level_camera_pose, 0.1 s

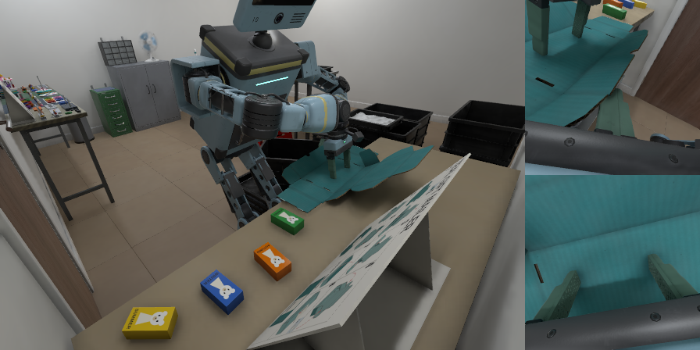R 254 458 803, 13 98 -13, -69 0 -72, 87. L 214 454 961, -41 31 -86, -91 -3 42, 0. Base. Camera 478, -3 50 87, 100 5 0
R564615451513598487431500428087 L553613490459531414409497542000 B500500500

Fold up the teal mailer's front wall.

R563617451513598488430500428088 L559607485455541421412489545000
